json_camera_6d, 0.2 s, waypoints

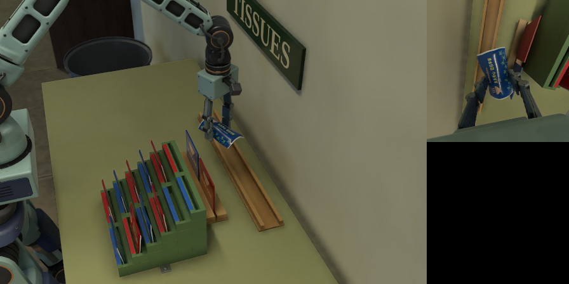R 12 -39 1367, 0 79 61, -69 45 -57, 57. Base. Camera 971, -1 -79 -61
{"arm": {"position": [0.012, -0.039, 1.367], "rotation": [0.728, 0.419, -0.542, -0.685, 0.448, -0.574], "gripper": 0.057}, "base": [0.000, 0.000, 0.000]}

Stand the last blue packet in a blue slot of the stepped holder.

{"arm": {"position": [0.009, -0.029, 1.347], "rotation": [0.612, 0.479, -0.629, -0.791, 0.372, -0.486], "gripper": 0.057}, "base": [0.000, 0.000, 0.000]}
